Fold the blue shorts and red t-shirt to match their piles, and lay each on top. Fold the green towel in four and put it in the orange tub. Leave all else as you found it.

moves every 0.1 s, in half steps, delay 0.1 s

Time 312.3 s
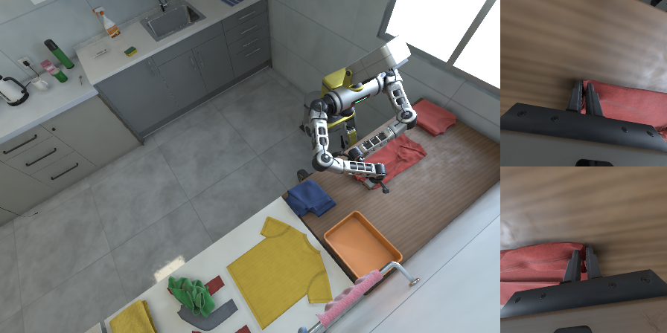C559 R625835396510599506418512444011e550763401 L604835423512599505583487555008e658755449

hold
R503508503 L504504501
L506506503
R503506503
R501506501501500501490 L504506501500500500490
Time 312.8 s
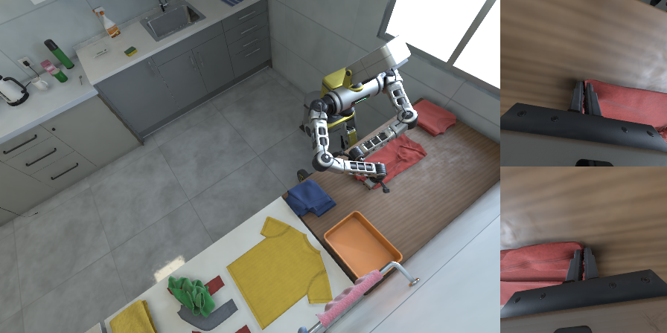C559 R626835397511599506418512445006e551763401 L605835423511599505583488555005e659755449

hold
hold
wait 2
R503496503499500501500 L506496503500498500500
R506486503497500503500 L510484504499498501500
R510476504496500504500 L511474506497498503500
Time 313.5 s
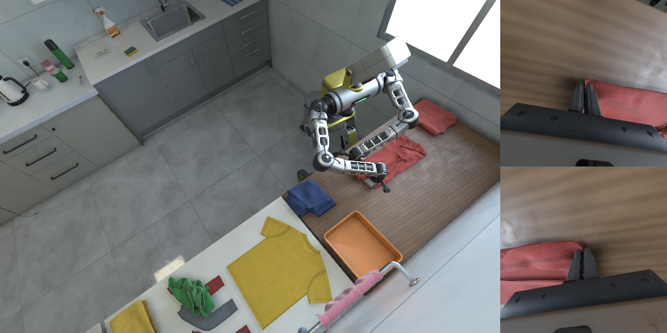C559 R626835397510599506418511444004e551763401 L605835423511599505582488555004e660755449

R511468506 L514468506496500504500
R513464507496500504500 L514464508496500504500
R514464506496500504500 L517462508496500504500
R518462510494500503500 L521462513496500504500
R524462516494500506500 L524462516494500503500
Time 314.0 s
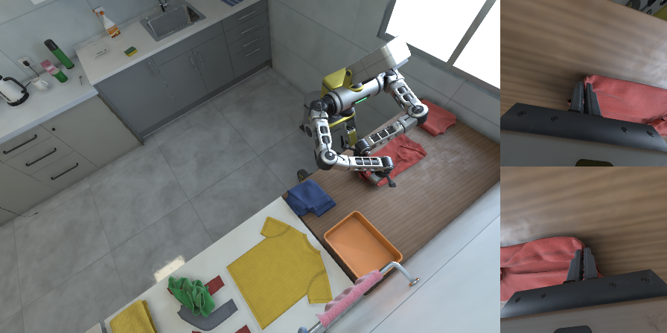C559 R630826399506600502417507444004e555758401 L610825426507600501583493556004e668749450

R533460518494500506500 L531462520494500503500
R540458523494500506500 L537460523494498506500e555466521
R542458525492500506500 L542460525494498506500e561464527
R545460528492500506500 L545460528494500506500e559466531
R545464528494500506500 L545462528494500506500
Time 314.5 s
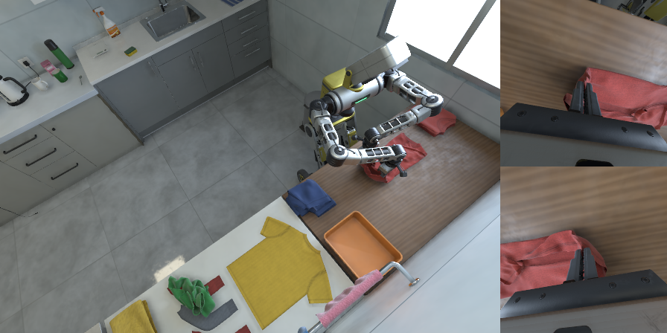C559 R640815405502600496417499444004e566752401 L619815432503600495583500556004e682740455

R545466528494500506500 L544466527494500506500
R545470528492500506500 L545470528494500506500
R545472528492500506500 L547472530493500507500
R548472528492500506500 L548472531492500506500
R550472530492500506500 L552472532492500506500
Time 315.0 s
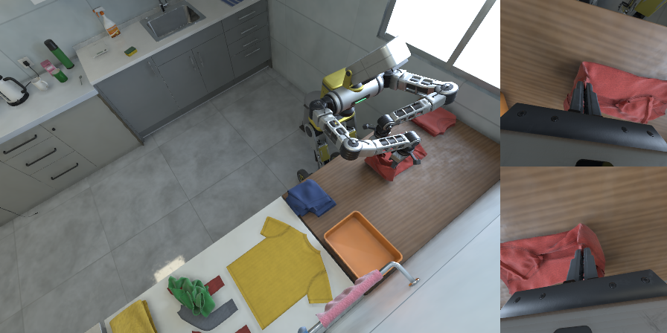C559 R651807412497599490417492444004e581746406 L630806439498599489582508556004e698734466

R550474530490500507500 L552474532492500506500
R548476528490500507500 L552476532493500507500
R544478527492500506500 L547478530494500506500
R540482525494500506500 L541482527494500506500e542496568
R531486520496498504500 L534486523494498503500
